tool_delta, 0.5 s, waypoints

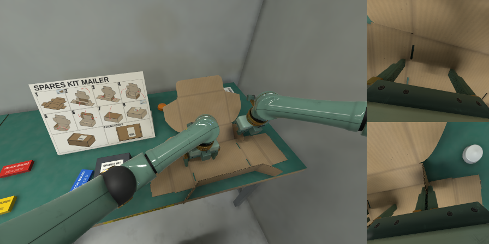R 248 507 417, -8 96 27, 96 1 28, 3. L 69 566 315, -1 100 3, 96 0 28, 110. Base. Head 0 47. Camera 1381, 0 73 68, 100 0 0

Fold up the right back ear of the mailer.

R469504509499498502501 L501496513501500497501 B500500500 E500500
